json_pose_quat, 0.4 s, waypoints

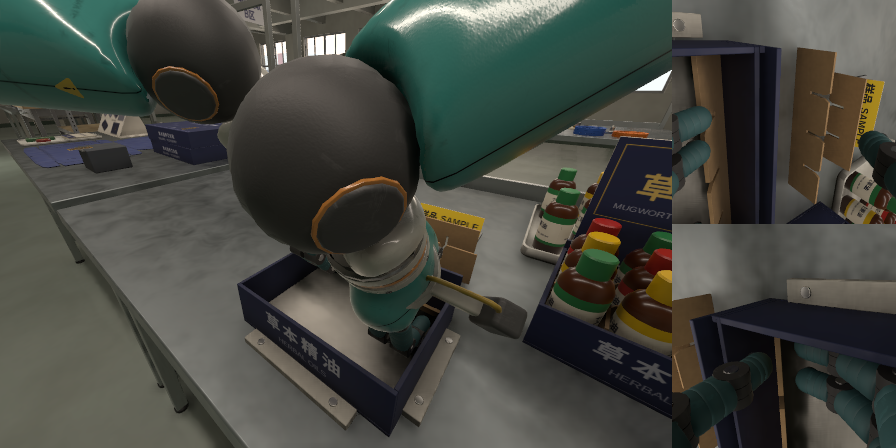R 426 -56 42, 52 -34 -78, -65 42 -63, 13, tips 0 -16 145, 12 14 146, -12 14 146. L 513 25 93, 56 -37 -74, 62 -41 67, 89, tips 0 55 146, 12 -51 146, -12 -53 147. Base. Head 6 27. Camera 198 9 251, 89 9 -45, 10 -100 0
{"right": {"position": [0.426, -0.056, 0.042], "rotation": [0.158, -0.450, 0.829, -0.292], "gripper": 0.013, "thumb": [0.000, -0.016, 0.145], "index": [0.012, 0.014, 0.146], "middle": [-0.012, 0.014, 0.146]}, "left": {"position": [0.513, 0.025, 0.093], "rotation": [0.318, 0.821, 0.442, 0.170], "gripper": 0.089, "thumb": [0.000, 0.055, 0.146], "index": [0.012, -0.051, 0.146], "middle": [-0.012, -0.053, 0.147]}, "base": [0.000, 0.000, 0.000], "head": [0.099, 0.469]}

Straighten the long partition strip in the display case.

{"right": {"gripper": 0.004, "thumb": [0.000, -0.012, 0.145], "index": [0.012, 0.009, 0.146], "middle": [-0.012, 0.009, 0.146]}, "left": {"position": [0.515, 0.024, 0.090], "rotation": [0.323, 0.820, 0.441, 0.172], "gripper": 0.090, "index": [0.012, -0.051, 0.148]}}
